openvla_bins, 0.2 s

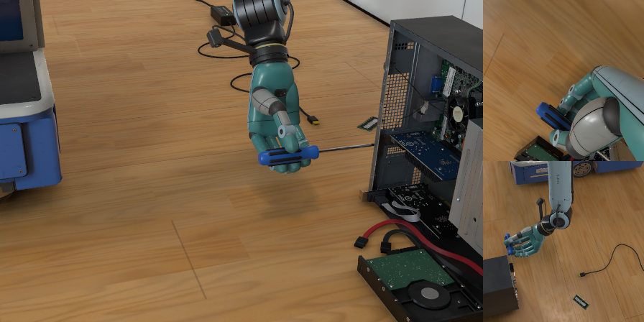R 71 -12 1041, 34 65 -68, -18 76 63, 19, tips 18 38 148, 25 75 149, 4 74 149, -15 71 145, -33 71 130. Camera 573, 3 -88 -47

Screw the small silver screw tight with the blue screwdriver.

128 128 128 128 128 128 8 128 128 128 128 128 128 128 128 128 128 128 128 128 128 128
